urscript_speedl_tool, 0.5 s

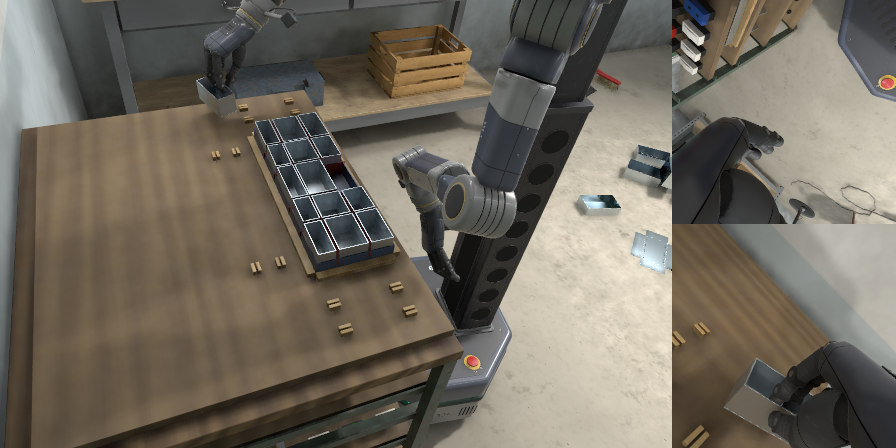R -206 601 1027, -14 98 -11, -77 -18 -61, 0, tips 15 40 124, 23 52 125, 6 53 125, -10 40 64, -21 40 58. L 344 859 805, 90 43 -13, 41 -68 61, 96, tips 15 12 123, 21 -106 124, 4 -106 125, -13 -107 122, -28 -104 102. Base. Camera 1576, 5 70 71, 100 -6 0

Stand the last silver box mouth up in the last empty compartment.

speedl(in_tool([0.200, -0.034, -0.054, -0.10, -0.08, 0.18]), a=5) # right
rq_move(255) # right
set_thumb([0.000, 0.000, 0.000]) # right
set_index([0.000, 0.000, 0.001]) # right
set_middle([0.000, -0.002, 0.000]) # right
set_ring([0.000, 0.000, -0.008]) # right
set_little([0.000, 0.000, -0.006]) # right
speedl(in_tool([0.000, 0.000, 0.000, 0.00, 0.00, 0.00]), a=5) # left
rq_move(0) # left
set_thumb([0.000, 0.000, 0.000]) # left
set_index([0.000, 0.000, 0.000]) # left
set_middle([0.000, 0.000, 0.000]) # left
set_ring([0.000, 0.000, 0.000]) # left
set_little([0.000, 0.000, 0.000]) # left
set_base([0.000, 0.000, 0.000])
